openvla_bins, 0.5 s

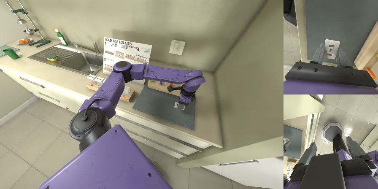R 361 197 151, 0 64 77, 15 76 -63, 94. L 235 67 584, 1 65 76, 37 -71 60, 38. Head 46 50. Camera 562, 0 -64 -77

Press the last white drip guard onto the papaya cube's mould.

128 128 128 128 128 128 255 123 126 129 128 128 128 78 128 128
